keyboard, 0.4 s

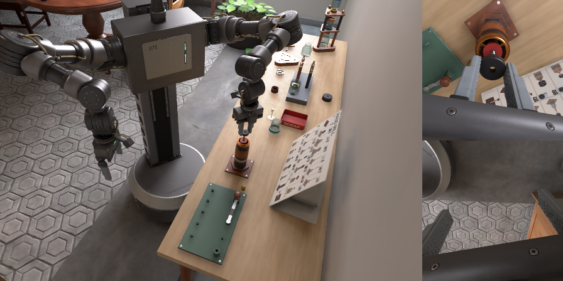R -317 802 682, 0 100 0, -9 0 -100, 110. L 164 819 883, 0 100 0, 92 0 40, 31. Base. Camera 1764, 2 70 71, 100 -3 0

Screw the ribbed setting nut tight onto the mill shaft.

L> f4 x9
